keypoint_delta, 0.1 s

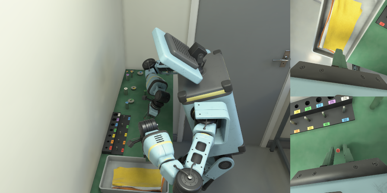R -3 1101 1215, -49 87 2, 6 1 100, 28. L 10 996 815, 0 100 0, -8 0 100, 0. Base. Camera 1148, 0 60 80, 100 0 0

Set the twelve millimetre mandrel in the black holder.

R500500500501500512499500488 L500500500 B500500500
